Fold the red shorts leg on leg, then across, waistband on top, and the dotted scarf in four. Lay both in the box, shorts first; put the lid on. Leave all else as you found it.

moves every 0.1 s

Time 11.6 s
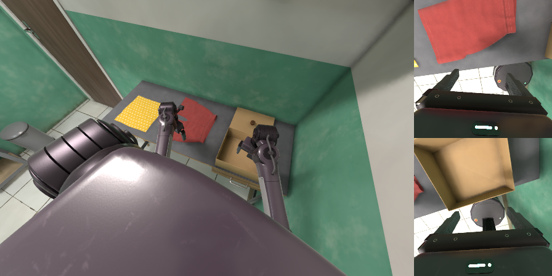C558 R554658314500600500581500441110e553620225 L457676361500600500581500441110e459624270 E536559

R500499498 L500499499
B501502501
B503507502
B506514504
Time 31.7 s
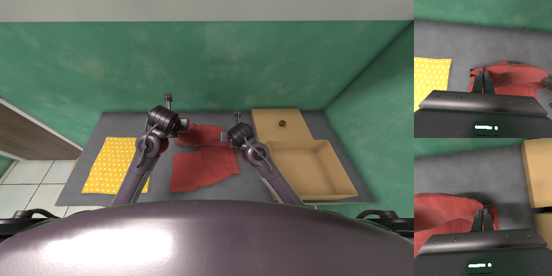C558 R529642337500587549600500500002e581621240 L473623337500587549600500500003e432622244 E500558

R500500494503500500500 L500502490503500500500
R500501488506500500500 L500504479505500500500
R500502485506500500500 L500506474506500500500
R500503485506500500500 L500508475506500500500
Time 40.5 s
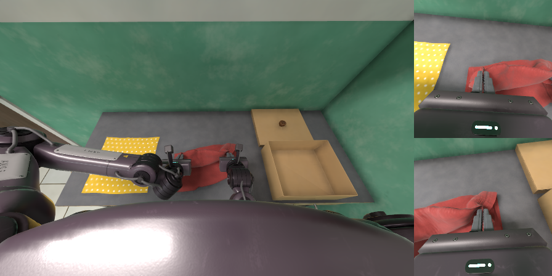C558 R529651320500570572600500500002e592616225 L474642313500570571600500501003e393571284 E500558

R500493507497500500500 L502485514498501499500
R500494507497500500500 L502486513498500500500
R501494506498500500500 L500487512498500500500
R501494505498500500500 L501486512499501500500
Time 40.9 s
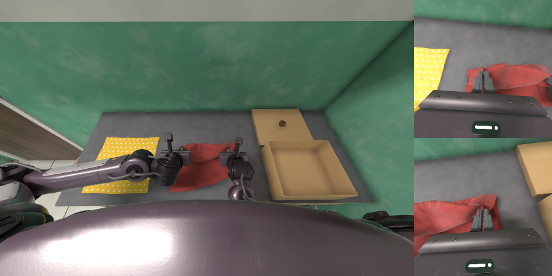C558 R530649323500572569600500500002e590617229 L474637318500573569600499500003e387584265 E500558

R500494506498500500500 L501486513499500500500
R501494507497500500500 L501485515498500500500e520547455
R501493508497500500500 L499485517497500501500e531549456
R500492509497500500500 L498483518498499501500e542545467
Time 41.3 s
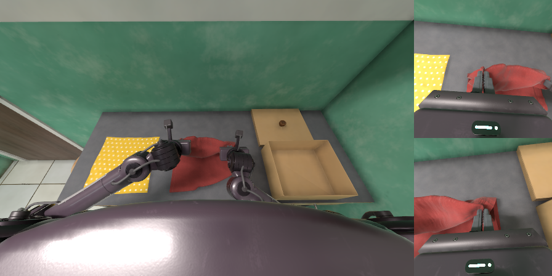C558 R530646327500575566600500500002e588618233 L474630326501576565600500499003e396604246 E500558

R500492510497500500500 L498482519498499500500e550539479
R501492510496500500500 L498483520497499501500e553532489
R501493509496500500500 L499485518497500501500e549524499
R501495506 L500489511498500500500e529513504
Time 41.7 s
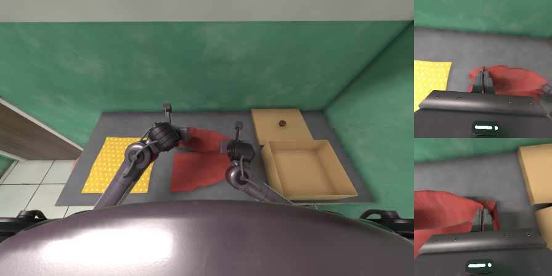C558 R530644331500579562600500500002e585619240 L473624333500578562600500500003e419619239 E500558

R500497502 Le509504503
hold
hold
hold
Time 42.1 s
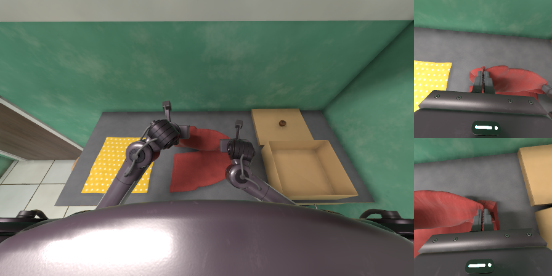C558 R530643331500579562600500500002e586619242 L473623334500579561600500500003e421619240 E500558

L501500500
hold
hold
hold
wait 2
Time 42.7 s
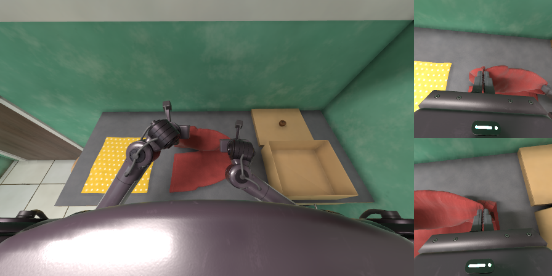C558 R530643331500579562600500500002e586619241 L473623335500579561600500500003e421619240 E500558

hold
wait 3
R500501495501500500500 L500505491501500500500
R500503492 L500512483502500500500
R499504490502500500500 L500514479502500500500
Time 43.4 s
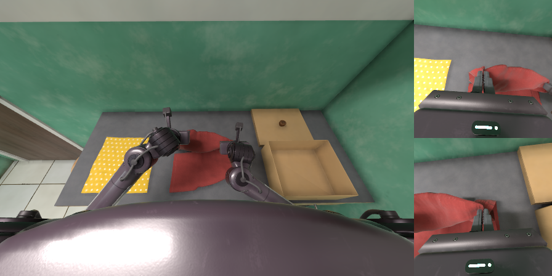C558 R529644330500578562600500500002e586619239 L473626331500578563600500500003e412616239 E500558

R499505490 L500513480502500500500
R500506490502500500500 L501514481
R501505491502500500500 L502514481501501500500
R501505491502500500500 L503514481502501500500
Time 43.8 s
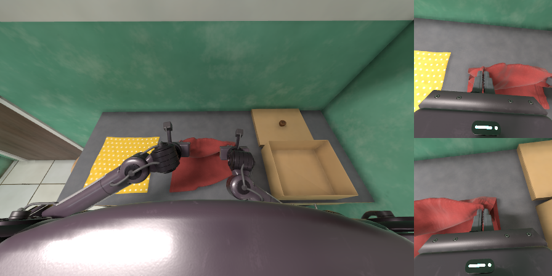C558 R530646326500576565600500500002e587619234 L474633322500576565600500500003e395603245 E500558

R500505491502500500500 L502514482
R500505492502500500500 L501514483501500499500
R501505492502500500500 L502514482501500499500
R501505492 L501513483501500500500
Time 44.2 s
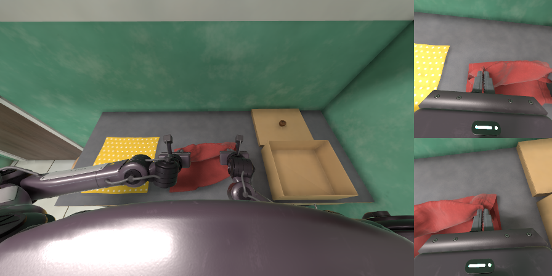C558 R530649323500575567600500500002e589618230 L474638316500574567600499500003e386584263 E500558

R500505492502500500500 L501514483501500500500e508474539
R500505491 L500515483501500500500
R501506491502500500500 L500515483501500501500
R501506491 L499516482501500501500
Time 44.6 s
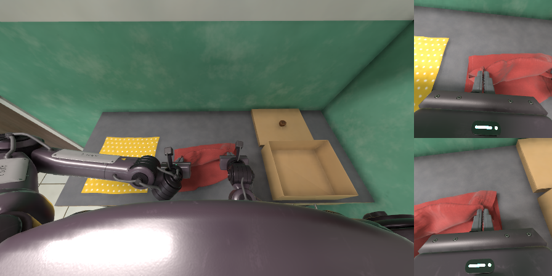C558 R530651319500573568600500500002e591617226 L474644309500573568600500500003e392573281 E500558

R500507490502500500500 L499515483502500500500
R500507490502500500500 L500514484
R500507491502500500500 L500515484501499501500
R500507491502500500500 L499514484502499501500
